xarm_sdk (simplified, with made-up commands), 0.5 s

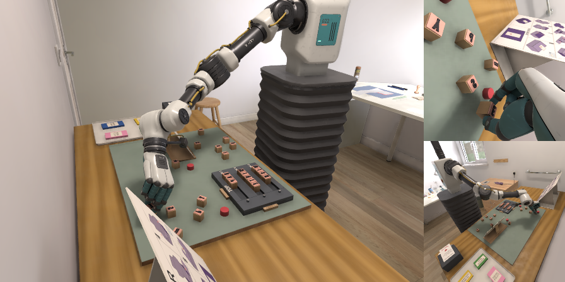R 423 -712 58, 17 -44 -88, 93 36 0, 8, tips 15 30 124, 16 62 126, 6 44 69, -10 40 61, -21 39 55. Base. Camera 1021 -719 534, -87 25 -44, 27 96 2
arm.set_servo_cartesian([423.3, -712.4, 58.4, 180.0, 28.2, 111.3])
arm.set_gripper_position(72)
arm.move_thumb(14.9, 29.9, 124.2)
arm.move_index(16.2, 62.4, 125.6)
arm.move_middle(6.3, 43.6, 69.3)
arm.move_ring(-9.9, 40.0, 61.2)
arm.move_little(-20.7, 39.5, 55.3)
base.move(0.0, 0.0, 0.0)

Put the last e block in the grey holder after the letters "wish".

arm.set_servo_cartesian([417.3, -653.4, 87.3, 179.9, 28.2, 126.8])
arm.set_gripper_position(0)
arm.move_thumb(16.8, 44.7, 119.8)
arm.move_index(18.2, 47.2, 120.7)
arm.move_middle(6.3, 43.6, 64.1)
arm.move_ring(-9.8, 40.5, 58.0)
arm.move_little(-20.8, 39.7, 52.5)
base.move(0.2, -0.1, 0.0)
